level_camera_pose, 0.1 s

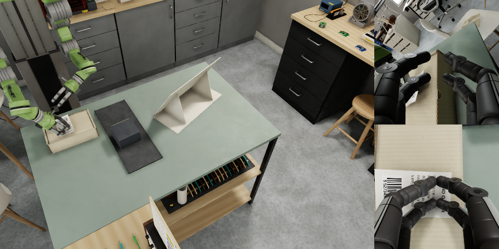R -615 1117 962, 46 85 26, 50 -1 -87, 0, tips 19 -6 146, 18 7 146, -18 6 145, -18 -7 145. L -691 1077 1111, -60 38 -71, -35 68 65, 17, tips 18 16 147, 18 -16 147, -18 -16 147, -18 17 147. Base. Camera 2075, 1 75 67, 100 -1 0
R346779491546585526550499413000t500500500i500500500m500500500r500500500 L327769528440538429465568565017t500500500i500500500m500500500r500500500 B500500500

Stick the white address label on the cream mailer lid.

R346780491546585526550500413000t500502498i500497498m500498499r500502500 L325766532440538429465567565017i500501500m500501500
